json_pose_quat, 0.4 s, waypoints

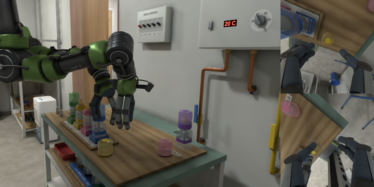R 379 -455 183, 1 0 -100, -74 -67 0, 56, tips 0 -37 145, 12 36 147, -12 36 146. L 371 -310 154, -1 0 -100, 26 -97 -1, 65, tips 0 42 145, 12 -40 146, -12 -40 146. Base. Camera 11 -1039 400, 57 80 -18, 81 -58 2
{"right": {"position": [0.379, -0.455, 0.183], "rotation": [0.001, 0.914, -0.407, 0.003], "gripper": 0.056, "thumb": [0.000, -0.037, 0.145], "index": [0.012, 0.036, 0.147], "middle": [-0.012, 0.036, 0.146]}, "left": {"position": [0.371, -0.310, 0.154], "rotation": [0.002, -0.991, -0.132, 0.002], "gripper": 0.065, "thumb": [0.000, 0.042, 0.145], "index": [0.012, -0.040, 0.146], "middle": [-0.012, -0.040, 0.146]}, "base": [0.000, 0.000, 0.000]}

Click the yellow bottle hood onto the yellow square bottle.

{"right": {"position": [0.380, -0.454, 0.184]}, "left": {"position": [0.373, -0.313, 0.059], "rotation": [0.002, -0.990, -0.141, -0.001], "index": [0.012, -0.041, 0.146], "middle": [-0.012, -0.041, 0.146]}}
